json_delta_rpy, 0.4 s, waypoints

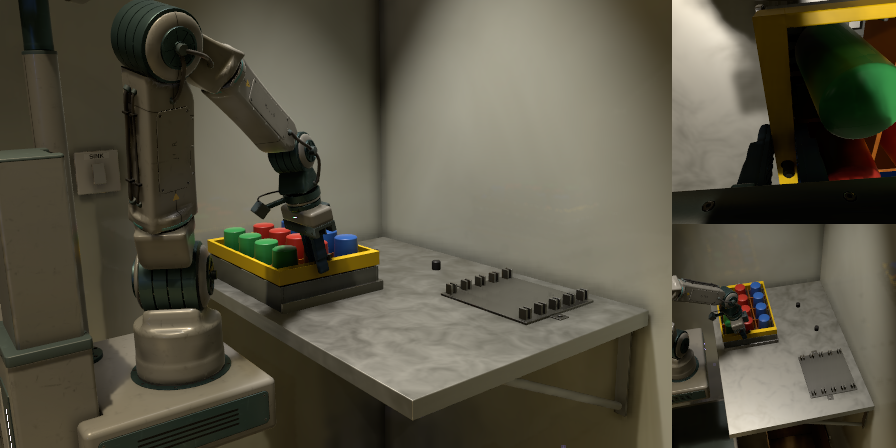R 350 17 76, 22 1 -98, -1 100 1, 17. Base. Camera -288 -1002 413, 54 81 -21, 83 -56 -3

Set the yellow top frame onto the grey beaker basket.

{"arm": {"position": {"x": -0.4, "y": -0.2, "z": -0.9}, "rotation": {"roll": 0.5, "pitch": 0.1, "yaw": -0.1}, "grip": 0.00}, "base": {"forward": 0.2, "left": 0.0, "turn_left": 0.0}}
